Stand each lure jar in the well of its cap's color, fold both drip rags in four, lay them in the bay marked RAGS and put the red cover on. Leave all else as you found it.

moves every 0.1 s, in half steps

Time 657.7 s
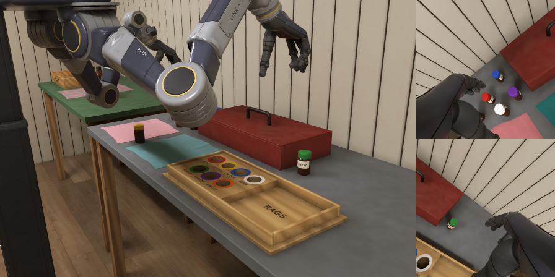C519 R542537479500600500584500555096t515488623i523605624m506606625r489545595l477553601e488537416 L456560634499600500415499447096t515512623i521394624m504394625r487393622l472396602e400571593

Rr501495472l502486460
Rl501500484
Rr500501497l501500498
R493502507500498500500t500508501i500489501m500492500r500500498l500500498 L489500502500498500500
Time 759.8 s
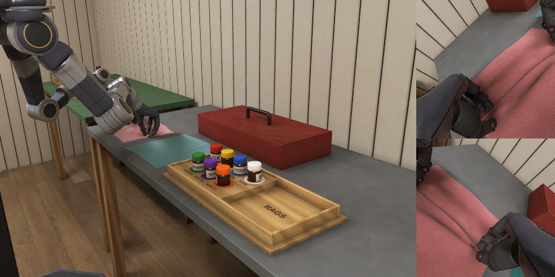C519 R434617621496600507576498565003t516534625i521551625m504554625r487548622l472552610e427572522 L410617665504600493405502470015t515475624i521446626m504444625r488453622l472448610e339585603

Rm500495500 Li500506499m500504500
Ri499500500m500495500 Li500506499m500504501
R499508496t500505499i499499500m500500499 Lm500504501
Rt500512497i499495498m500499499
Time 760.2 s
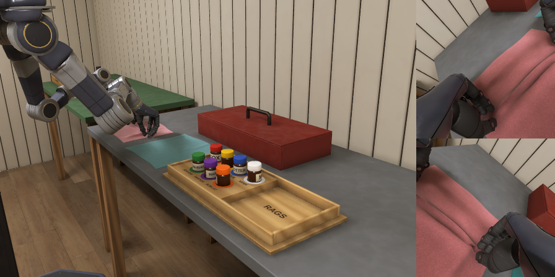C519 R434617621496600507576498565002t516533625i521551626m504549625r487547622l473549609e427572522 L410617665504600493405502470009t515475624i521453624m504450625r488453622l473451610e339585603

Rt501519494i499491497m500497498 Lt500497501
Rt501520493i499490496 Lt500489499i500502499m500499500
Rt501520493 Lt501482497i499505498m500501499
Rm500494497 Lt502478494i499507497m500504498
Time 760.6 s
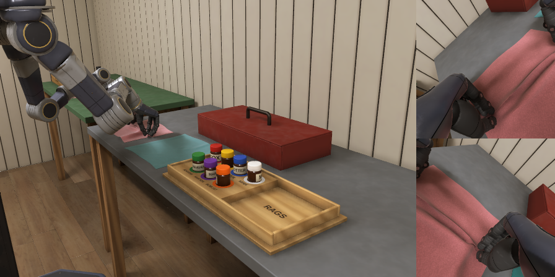C519 R433617621496600507576498565000t515536625i520551626m504551626r487547622l473549609e427572522 L410617665504600493405501470003t515471624i521457623m504451625r488453622l473451610e339585603

hold
Ri500489496
L498508498t501482495m500503499
R501508496 Lm500504499
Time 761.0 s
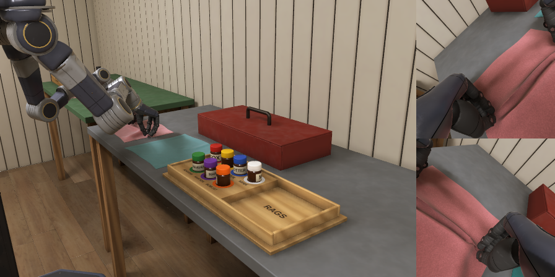C519 R434617621496600507576498565000t515535625i521550626m503551625r487547622l473549609e427572522 L410617665504600493405501470000t516469624i521456623m504453624r488453622l473451610e339585603

hold
Lt501482494
R498500498t501520493 L498500498t501481494
R498484498 L498484500m501504498
R500454498 L498454500
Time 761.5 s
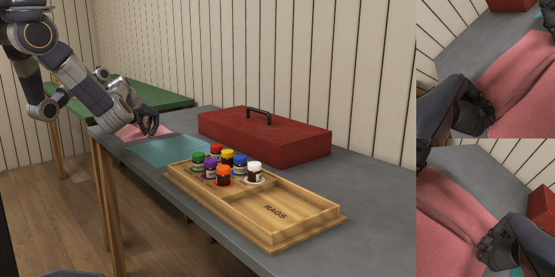C519 R433616621496600507576499565000t516536625i521550626m503550625r487547622l473549609e427572522 L410616665503600493404501470000t516466624i521455624m504455624r488453622l473451610e339585603

R500418498m501495498 L498418498
R499398496 L499396496
R497392495e529466526 L498390498
R502422500 L502422500
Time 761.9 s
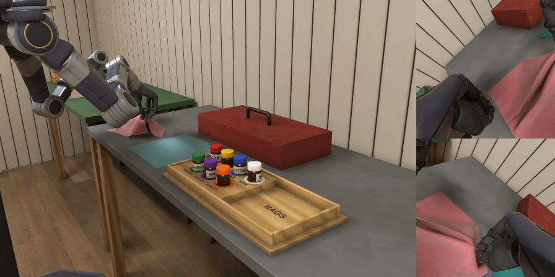C519 R433595621496600507576498564000t516537625i521550626m504550625r487547622l473549609e432567526 L410595665504600493405502470000t514462623i521455624m504456624r488453622l473451610e343583610

R504468501 L504468501i499504498m500498500r500496500l500496500
hold
Li499504498m500499499
R499498496 L498498498t502493498i500501499m500499500
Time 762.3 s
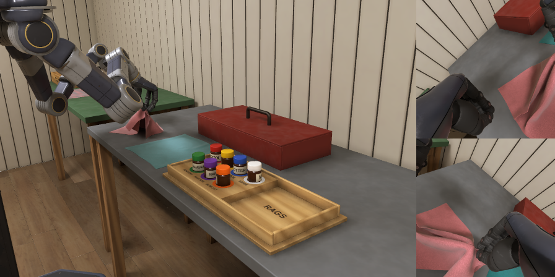C519 R434591621496600507576499565000t516537625i521550626m504550625r487547622l473549609e433566527 L410592665504600493405501470000t514462623i521455624m504454624r488449622l473448610e344582612

Lt501502500i500497501m500497501
Li501496501
hold
hold
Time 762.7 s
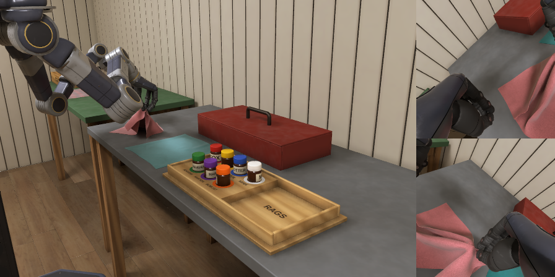C519 R434591621496600507576499565000t516537625i521550626m504550625r487547622l473549609e433566527 L410592665504600493405501470000t514465623i521454624m504451624r488449622l473447610e344582612

Lt502496499i500498500m500501500
Lt502490497i500501499m500502499
Lt502490497
Lt501500500i500497501m500499500
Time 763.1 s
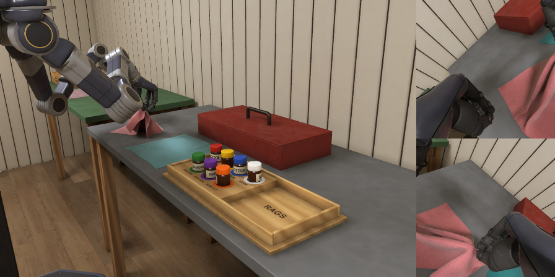C519 R434591621496600507576499565000t516537625i521550626m504550625r487547622l473549609e433566527 L410591665504600493405501470000t513463622i521455624m504452624r488449622l473447610e344582612

Li500496501
hold
hold
hold
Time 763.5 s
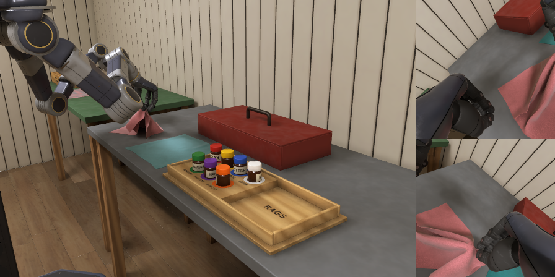C519 R434591621496600507576499565000t516537625i521550626m504550625r487547622l473549609e433566527 L410592665504600493405501470000t514465623i521454624m504451624r488449622l473447610e344582612

hold
hold
Lt502498500i500498500
hold
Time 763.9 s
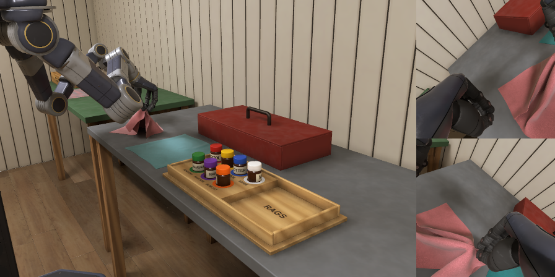C519 R434591621496600507576499565000t516537625i521550626m504550625r487547622l473549609e433566527 L410592665504600493405501470000t514465623i521455624m504451624r488449622l473447610e344582612

hold
hold
hold
hold
hold
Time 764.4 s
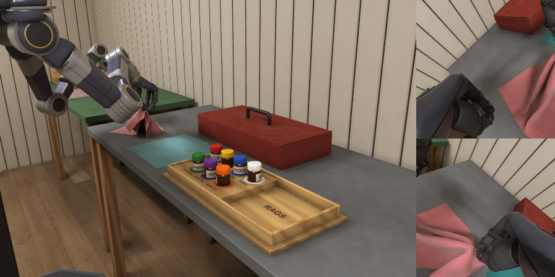C519 R434591621496600507576499565000t516537625i521550626m504550625r487547622l473549609e433566527 L410592665504600493405501470000t514465623i520455624m504451624r488449622l473447610e344582612

hold
hold
hold
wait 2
L500508490t501500500i501492503m500498501r499498500l499498500
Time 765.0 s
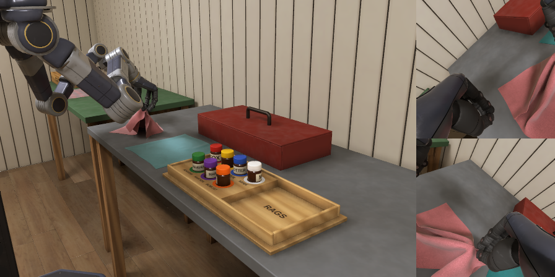C519 R434591621496600507576499565000t516537625i521550626m504550625r487547622l473549609e433566527 L410592665504600493405501470000t514465623i520455624m504451624r488449622l473447610e344582612

L500520480t501508501i501484503m500487502r500492500l498490501
L501528476t501518501i502472502m500480501r499476501l498479501
L501530474t501521501i500472500m500477500r500473500l499477500
L502532472i499479499m500485499l501481499
